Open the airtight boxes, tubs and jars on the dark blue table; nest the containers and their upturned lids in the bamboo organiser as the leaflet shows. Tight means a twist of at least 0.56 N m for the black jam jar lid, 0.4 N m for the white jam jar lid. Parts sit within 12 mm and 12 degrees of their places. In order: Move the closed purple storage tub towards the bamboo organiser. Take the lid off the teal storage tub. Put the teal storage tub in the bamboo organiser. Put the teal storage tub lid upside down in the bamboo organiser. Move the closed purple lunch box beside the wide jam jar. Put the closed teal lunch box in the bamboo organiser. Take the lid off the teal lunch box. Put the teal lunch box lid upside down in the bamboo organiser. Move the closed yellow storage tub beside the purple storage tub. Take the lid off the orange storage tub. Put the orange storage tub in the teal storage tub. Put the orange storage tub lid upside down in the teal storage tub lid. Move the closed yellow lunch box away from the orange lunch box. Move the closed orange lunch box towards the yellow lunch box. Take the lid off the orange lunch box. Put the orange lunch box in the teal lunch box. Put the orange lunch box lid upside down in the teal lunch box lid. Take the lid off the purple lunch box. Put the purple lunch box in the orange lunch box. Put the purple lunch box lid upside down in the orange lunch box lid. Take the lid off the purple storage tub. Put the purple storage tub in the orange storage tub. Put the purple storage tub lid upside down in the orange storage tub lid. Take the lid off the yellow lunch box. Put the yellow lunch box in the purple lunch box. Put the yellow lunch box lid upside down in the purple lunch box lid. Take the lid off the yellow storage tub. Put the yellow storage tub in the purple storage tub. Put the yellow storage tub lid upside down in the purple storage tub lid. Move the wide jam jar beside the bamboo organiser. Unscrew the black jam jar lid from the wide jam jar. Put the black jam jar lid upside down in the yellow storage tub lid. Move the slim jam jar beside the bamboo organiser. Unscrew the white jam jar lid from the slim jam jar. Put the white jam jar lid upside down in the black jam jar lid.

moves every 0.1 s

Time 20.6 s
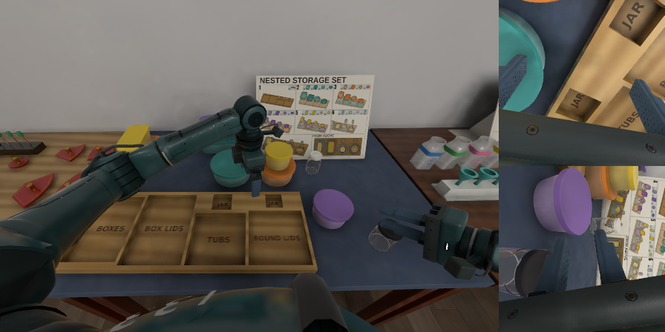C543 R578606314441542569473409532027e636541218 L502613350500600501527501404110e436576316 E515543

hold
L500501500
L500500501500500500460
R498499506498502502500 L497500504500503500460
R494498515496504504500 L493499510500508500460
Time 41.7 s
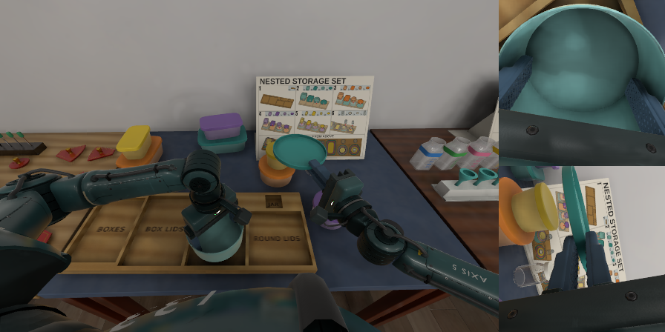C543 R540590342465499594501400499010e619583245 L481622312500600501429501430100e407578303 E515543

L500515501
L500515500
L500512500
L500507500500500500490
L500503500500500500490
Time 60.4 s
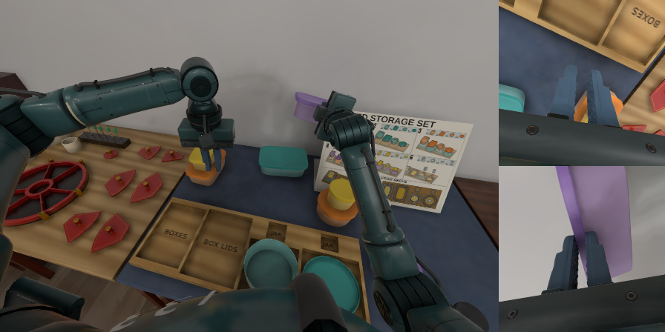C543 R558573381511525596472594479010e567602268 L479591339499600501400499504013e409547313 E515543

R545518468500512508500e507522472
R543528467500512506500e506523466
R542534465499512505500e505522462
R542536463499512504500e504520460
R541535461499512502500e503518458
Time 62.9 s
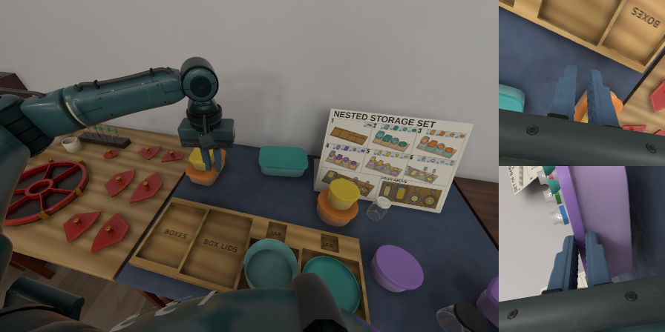C543 R643632262583524550479597488010e547611179 L479591339499600501400499504013e409547313 E515543

R500501500
hold
hold
hold
Re504499496
Re509497492
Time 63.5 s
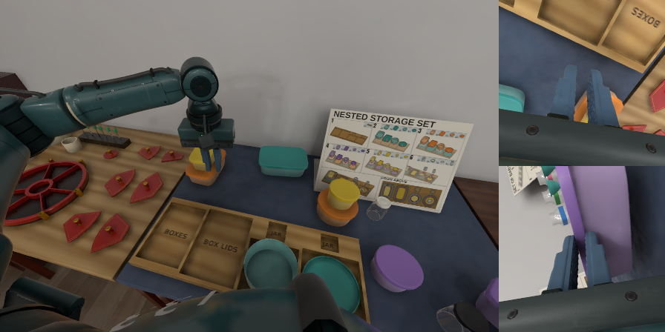C543 R643633262583524550479597488010e548611179 L479591339499600501400499504013e409547313 E515543

Re509497492
R500502499
R499505499
R497510499498501503500e497501503
R496513499496501506500e504499498
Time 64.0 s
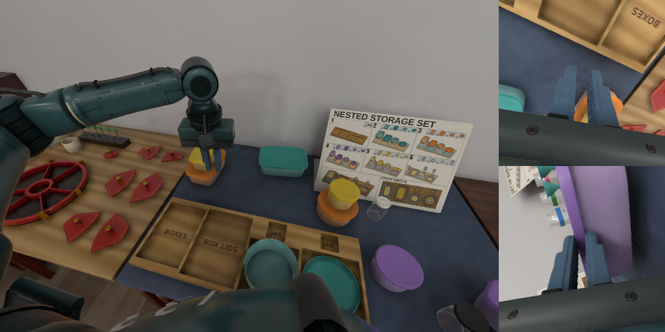C543 R642635262583527549477596487010e549610178 L479591339499600501400499504013e409547313 E515543

R497511498495500507500e512497493
R497512498495500508517
R499509498496500506500 L501500500
hold
R499501500
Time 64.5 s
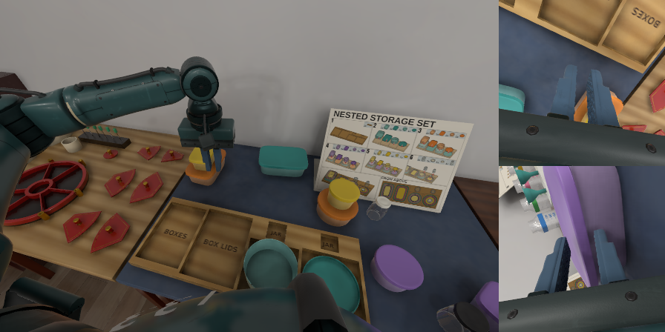C543 R641639261580536547469593481027e554609175 L479591339499600501400499504013e409547314 E515543

hold
R500500500
hold
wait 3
R496498498
R492495496
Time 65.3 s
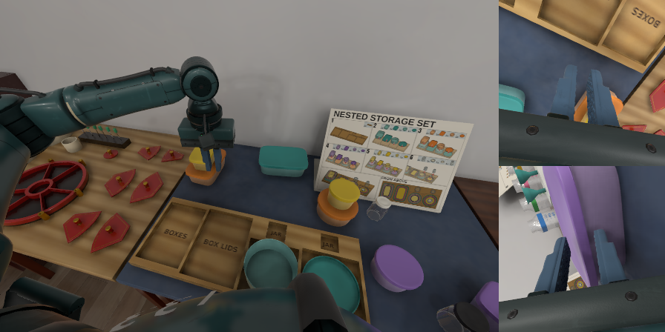C543 R640639261580537547469593481027e553609175 L479591339499600501400499504013e409547314 E515543

R488490498499499500500
R486484504497497499495
R489477517494495496500
R493473531492493494500e531505505
R494473544489490492500e545509515
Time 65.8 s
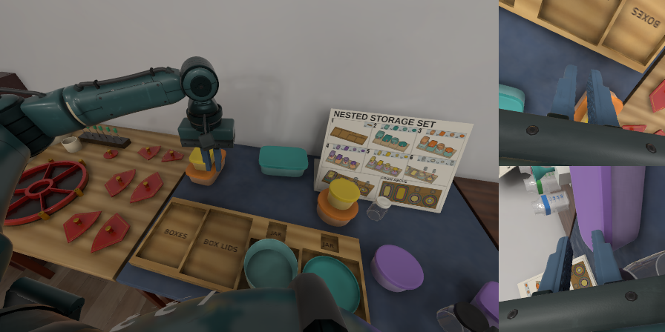C543 R635628268579537550475592471022e558608173 L480591339499600501400499504013e409547314 E515543

R492476552485486490500
R484482554481483486500
R473488552477480483500e543505530
R463491549475477480500e541501529
R457493547475475477500e535500532
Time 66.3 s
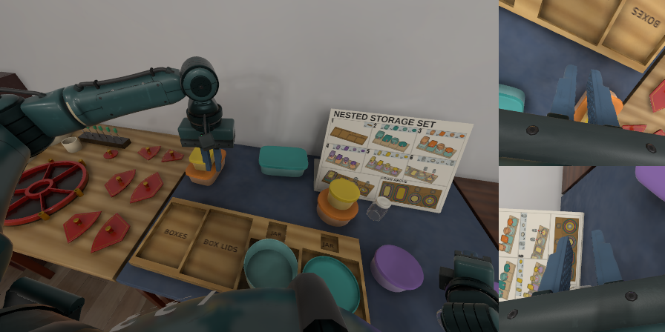C543 R622619297570537561517575436022e582612189 L479591339499600501400499504013e409547314 E515543

R454494545475474475500e529501536
R452493544476474473500e525501540
R451493544477474472500e520500544
R452494544478474472500e514499547
R452494545480474470500e509498549
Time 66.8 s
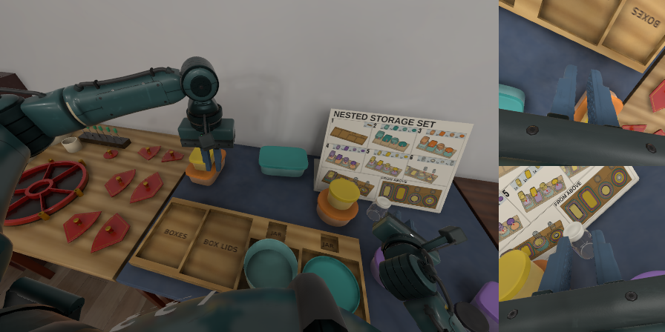C543 R596616321555535576575519437022e594612212 L479591339499600502400499504013e409547314 E515543

R451493544481474469500e505497550
R451493544483475468500e502494551
R451495544484475468500e499491551
R451499544486475467500e495490548
R451505543488476467500e492488545
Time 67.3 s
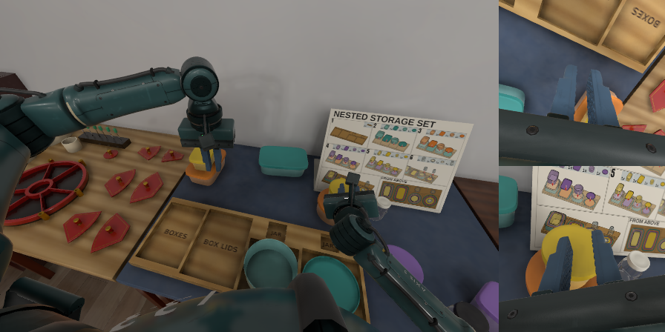C543 R569613346538532587585450482022e595609240 L479591339499600501400499504013e409547314 E515543

R453514541489477468500
R454521539491478468500
R455528538493479469500
R456531537494480470500
R460531536495482472500
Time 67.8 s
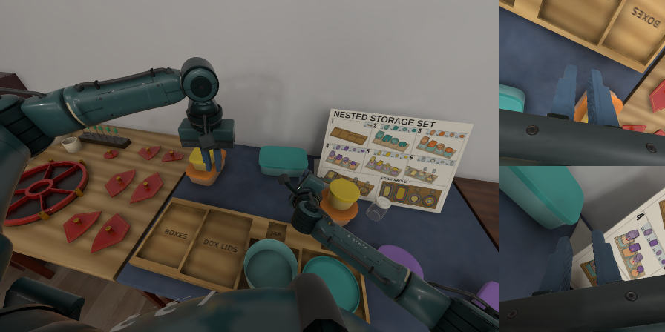C543 R545625367521529594538410519022e584603261 L479591339499600501400499504013e409547314 E515543

R465528534496484475500
R474522528497488482500
R483516522498492489500
R491510516499495495500
R496505509
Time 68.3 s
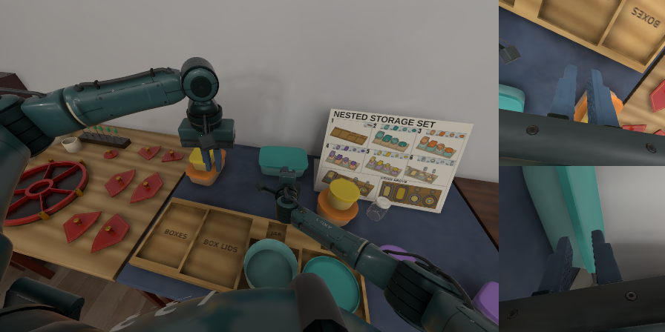C543 R533636382512527596504404527022e570598272 L479591339499600501400499504013e409547314 E515543

R499502504
R499501501
hold
hold
R500503505
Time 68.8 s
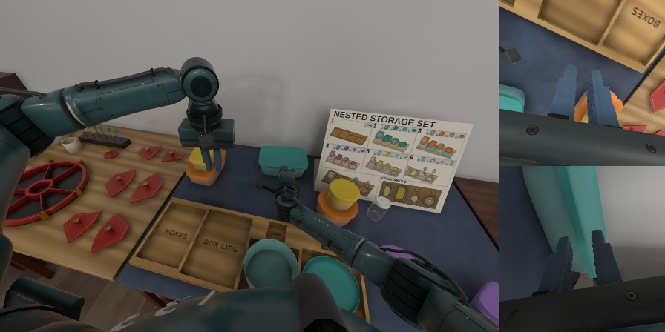C543 R533637383511528596504404527022e569597272 L479591339499600501400499504013e409547314 E515543

R501505512
R502506517
R501507519500499500500
R501505515
R501501509500500500478
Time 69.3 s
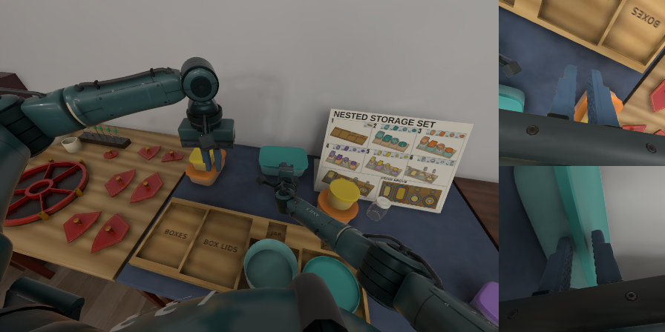C543 R534640391510528596504404527022e559593277 L479591339499600501400499504013e409547313 E515543

hold
hold
hold
hold
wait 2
R500497500
